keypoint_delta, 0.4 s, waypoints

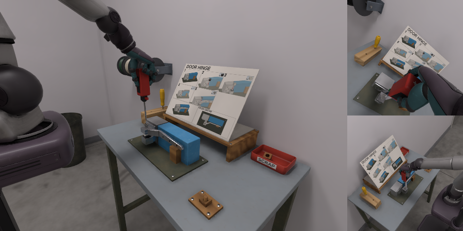R -121 119 692, 0 100 0, 79 0 61, 36, tips 15 20 124, 23 71 125, 6 71 125, -10 43 56, -22 42 51. Base. Camera 416, 0 35 94, 100 1 0

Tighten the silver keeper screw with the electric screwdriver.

R503520499509500513486500495t503529491i498484496m499485495r500500500l500500500 B500500500
